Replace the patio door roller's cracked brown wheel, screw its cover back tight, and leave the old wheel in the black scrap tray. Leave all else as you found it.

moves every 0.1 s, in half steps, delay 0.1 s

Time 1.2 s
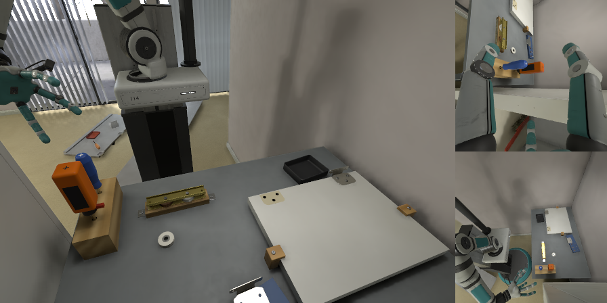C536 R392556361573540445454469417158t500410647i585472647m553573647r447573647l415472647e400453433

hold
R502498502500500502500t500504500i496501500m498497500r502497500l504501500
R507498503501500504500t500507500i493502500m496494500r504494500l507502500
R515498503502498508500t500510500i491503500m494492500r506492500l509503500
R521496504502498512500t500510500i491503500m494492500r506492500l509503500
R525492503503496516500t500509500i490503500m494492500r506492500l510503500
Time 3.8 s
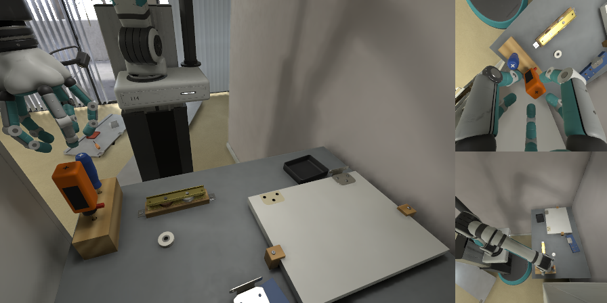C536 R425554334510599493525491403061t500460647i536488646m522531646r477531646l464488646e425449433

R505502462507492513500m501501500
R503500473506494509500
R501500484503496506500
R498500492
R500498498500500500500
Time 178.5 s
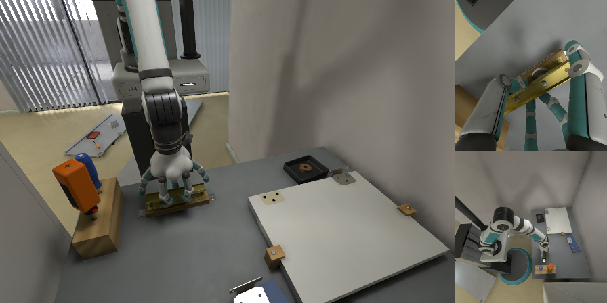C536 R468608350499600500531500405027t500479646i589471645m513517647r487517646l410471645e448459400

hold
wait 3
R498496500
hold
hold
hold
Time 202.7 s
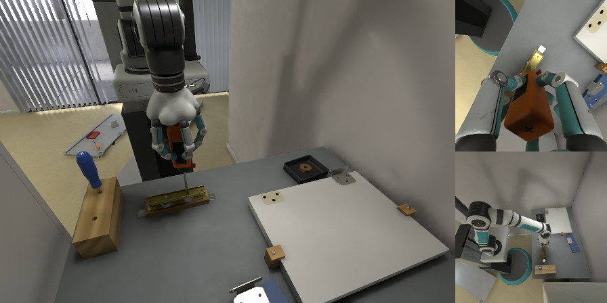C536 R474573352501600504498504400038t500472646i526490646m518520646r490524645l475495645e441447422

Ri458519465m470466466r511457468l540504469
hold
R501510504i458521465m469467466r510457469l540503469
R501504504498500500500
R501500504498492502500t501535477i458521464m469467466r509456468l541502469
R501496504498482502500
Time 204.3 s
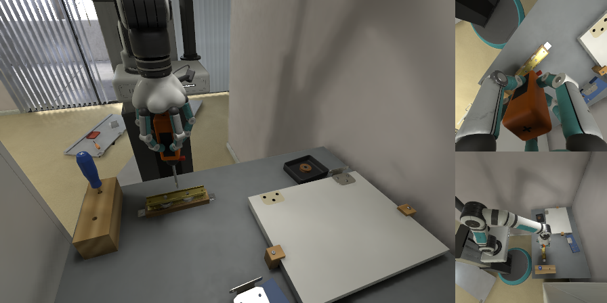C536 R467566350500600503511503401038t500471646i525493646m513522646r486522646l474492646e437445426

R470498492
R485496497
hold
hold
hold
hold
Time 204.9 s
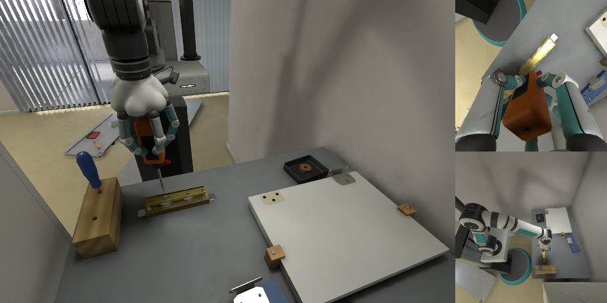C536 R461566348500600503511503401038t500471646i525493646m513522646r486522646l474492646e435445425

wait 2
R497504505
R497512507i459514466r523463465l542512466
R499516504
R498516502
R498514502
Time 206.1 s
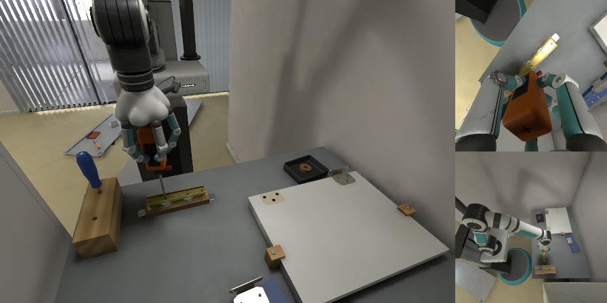C536 R461571348500600502511502401038t500471646i525493645m512522646r486522646l474491646e436446423

hold
hold
hold
hold
R496512503
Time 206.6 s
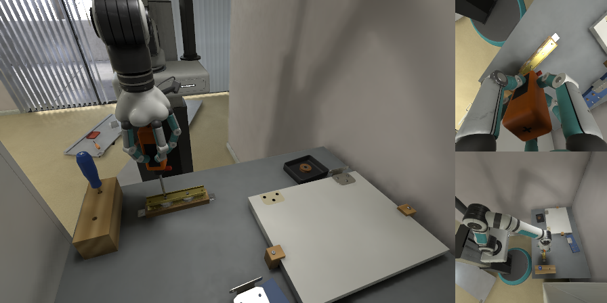C536 R461571348500600503511503401038t500471646i525493645m512522646r486522646l474491646e437446422

hold
hold
R497512505
hold
hold
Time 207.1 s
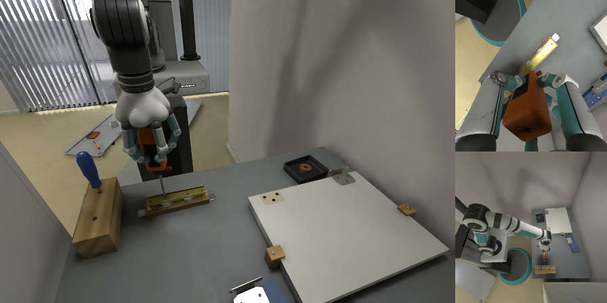C536 R461572348500600503511503401038t500471646i525493645m512522646r486522646l474491646e437446422

R498512502
hold
R496512503
hold
hold
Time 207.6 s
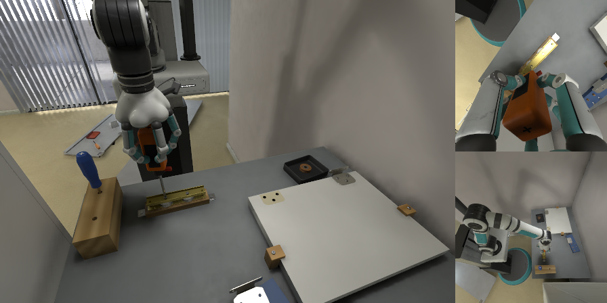C536 R461572348500600503511503401038t500471646i525493645m512522646r486522646l474491646e437446422

hold
R497512505
hold
Rm477462465r523462466l542512466
R498512502
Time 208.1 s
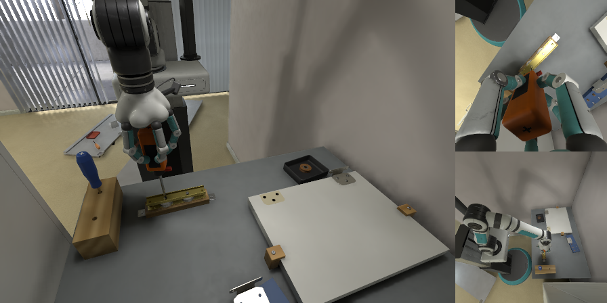C536 R461572348500600503511503401038t500471646i525493645m512522646r486522646l474491646e437446422

hold
hold
R496512503
hold
R497512505
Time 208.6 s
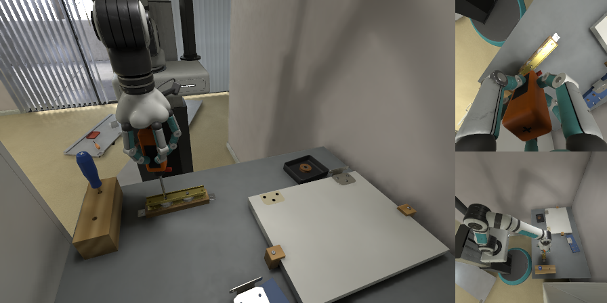C536 R461572348500600503511503401038t500471646i525493645m512522646r486522646l474491646e437446422

hold
Ri459512466m477463466r525464466l542514466
hold
hold
R498510502i458515466m474465465r521462466l542510467
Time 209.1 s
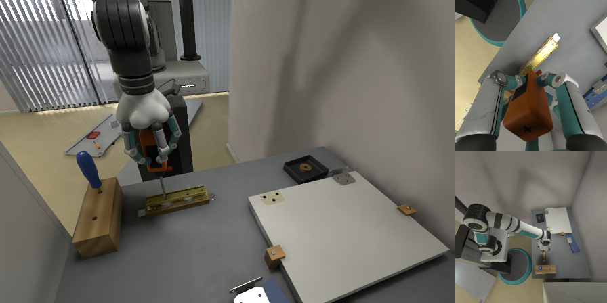C536 R461573348500600503512503401038t500471646i525491646m516521646r489523645l475494645e437446422

R498510502i458516466m471466465r518461467l541507469
Ri458518466r515460468l540504470
Ri458519465m467467464r514459468l540503470
hold
Ri458520465m467468464r513459468l541502470
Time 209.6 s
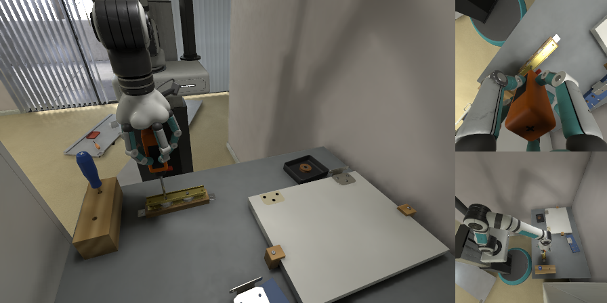C536 R461573348500600503513503401038t500471646i526489646m518520646r492525645l476496645e437446422

hold
R498504502500500502500t501535477i459521465m467468464r513458468l541501470
R498500500502492502500
R498496500502482500500t501535477i458521463m468468464r513458467l541501469
R498494500500474500500t501536477m471468466r513458468
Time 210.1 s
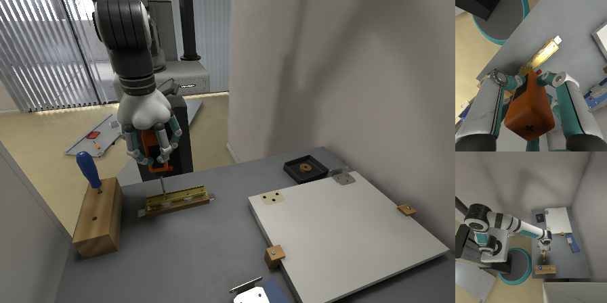C536 R461573348499600504520504402036t500471646i527491646m511521645r490523645l476493645e437446421

R498488502500478500500t501536477m476467467r515459467l542504468
R496482503500486500500t501536477i459518464m482466470l543506467
R496474501t501536477i460516465m485465471r519460466l543508467
R496464501i459510467m486463469r526464466l541516466
R489456498
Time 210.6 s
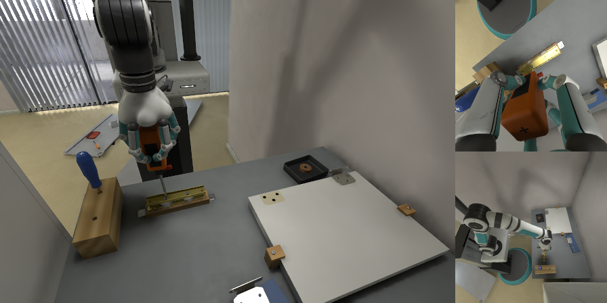C536 R461570348498600503535504406036t500471646i524497644m501523643r482520646l474488646e437446423

R479458488i461507470m490463471r530466465l542519465
R457466470i461509469l543517464
R432478454500502500500
R414482446500504500500m487463469r526465465l543515465
R409482440
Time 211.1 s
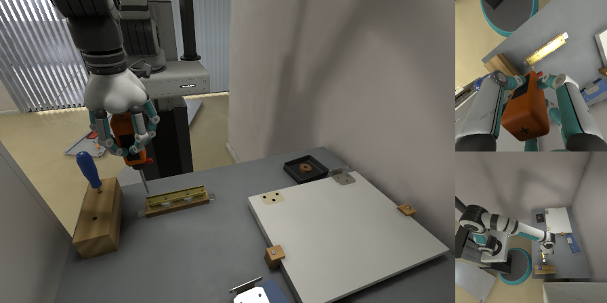C536 R450562340498600504533504406036t500471646i524495645m503523644r485521646l474491646e434445424

R411482442500502500500
R418484447
R433490458498502502500
R449496469498502502500
R472504483
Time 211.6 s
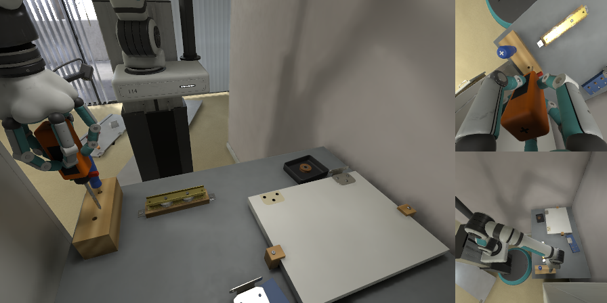C536 R429558326498600504531504405036t500471646i524495645m503523643r484521646l474491646e428448415

R489510494500502500500r526464466l543514465
R498506500
R498500502
hold
hold
hold
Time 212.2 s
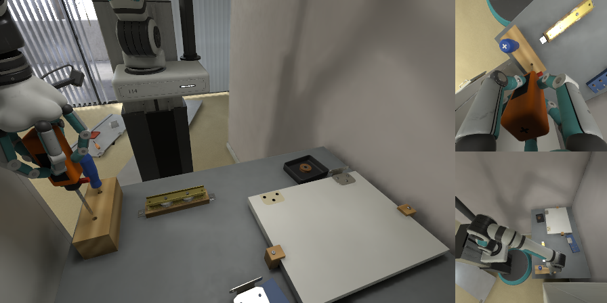C536 R426560324498600504530504405036t500471646i524495645m503523643r484521646l474490646e427450412

hold
hold
R500498502
hold
Ri461511469l543513464
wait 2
R501504506500498502500
R502512508499498504500
R502516508499500504500
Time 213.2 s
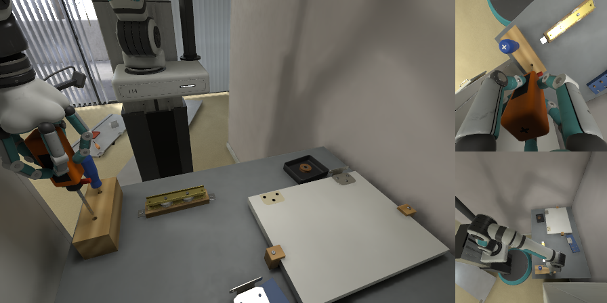C536 R427562325497600504531504405036t500471646i524495645m503523643r484521646l474490646e427450412

R501516506501502504500
R501518504
R498520502
R498526502
R498538502
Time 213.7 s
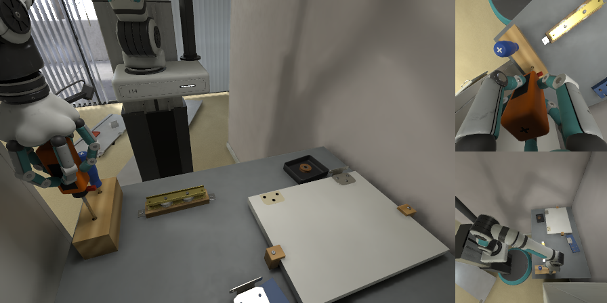C536 R427568325495600504530505405036t500471646i524495645m503523643r484521646l474490646e428451410

R499558504i460510468l542515466
R499578504
R498546500
R498522502
R499506504
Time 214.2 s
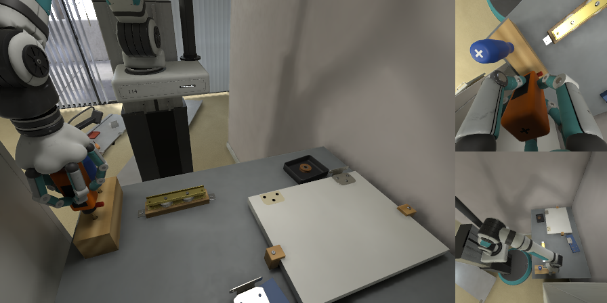C536 R427580325495600504530506405036t500472646i524495645m503523643r485521646l474491646e428455404

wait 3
R500500502t500519491i477506487m491480487r515479486l525508486
Rt500499500i499500500m500499500r500499500l501500500
R498500502i500500501m500501500r500500501l499500500
Ri500500499r501500500
Rt500500499i500500499m500500499r500500499
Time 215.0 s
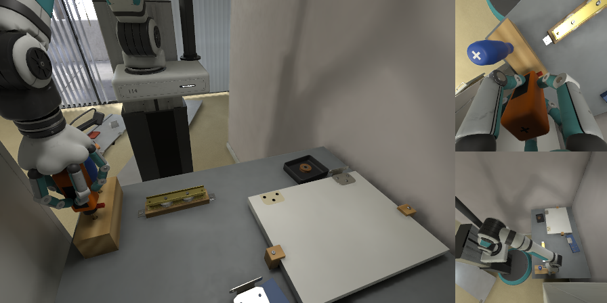C536 R427581326495600504530505405040t500469647i526494646m504524644r483523646l472490647e428455403

Ri500500499m501500499r500500499l501500499
R498500502t500496499i504499500m504503500r497503499l497499499
Rt500491500i510496501m512510502r494508500l492497500
Ri510495501m516507502r493508500l491497500
Rt500496501i506496501m513504502r496505501l495499501
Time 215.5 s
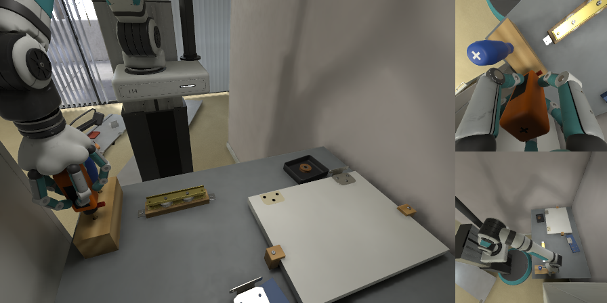C536 R427581326495600504530505405048t500465646i530493645m508528644r481526646l468489646e428455403

Rt500501500m508500501
Rt500502500
R498492502i500499500r500499500
R498482502
R498464500
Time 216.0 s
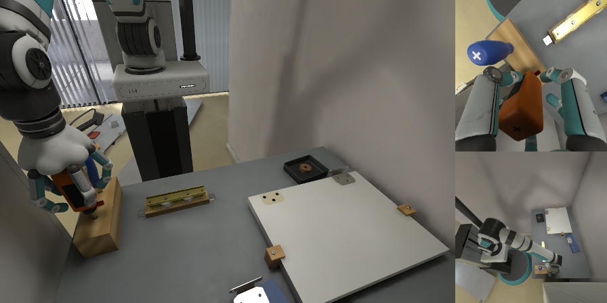C536 R427581326495600504530505405060t500462646i536489646m521531646r477531647l463488647e428455403

R500444500
R500426502
R498412502
R498412502492498500500
R499420504475498499500
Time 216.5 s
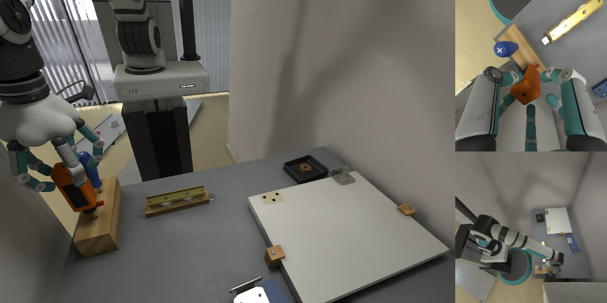C536 R427565326495600504530505405060t500462646i536488646m522531646r477531647l463488647e428450411

R498430509460500496500
R498436511452500495500
R498440509448498496500
R498444509448498496500
R497450507455500497500
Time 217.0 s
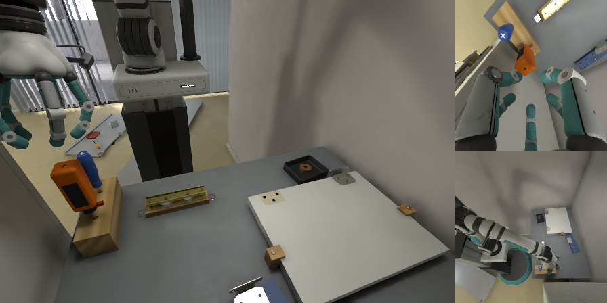C536 R427546326498595468531470410060t500462646i536488646m522531646r477531647l463488647e427441438

R499460506463500497500
R499472504473500497500
R498482502481500498500
R498488500
R498496500498498500500
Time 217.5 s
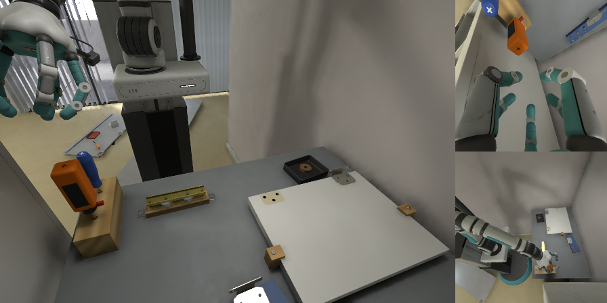C536 R427535326500580439530442424060t500462646i536488646m522531646r477531647l463488647e427440455

hold
R498500500500500500500
hold
hold
hold
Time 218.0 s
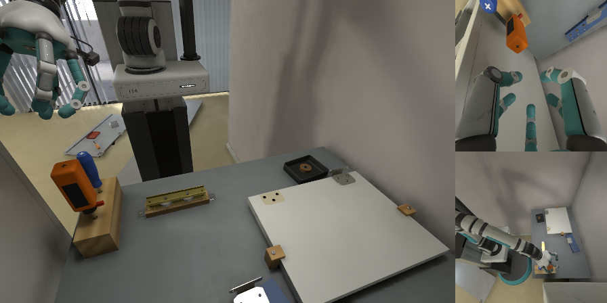C536 R427535326500579439531442425060t500462646i536488646m522531646r477531647l463488647e427440456

hold
hold
hold
hold
hold
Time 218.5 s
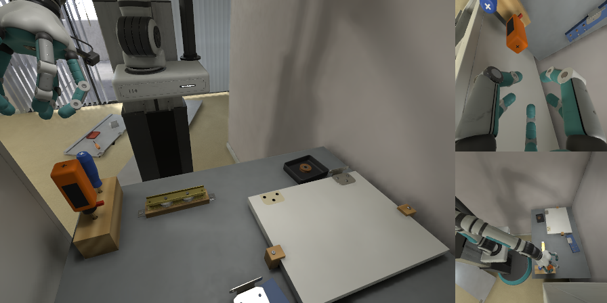C536 R427535326500579439531442425060t500462646i536488646m522531646r477531647l463488647e427440456

done
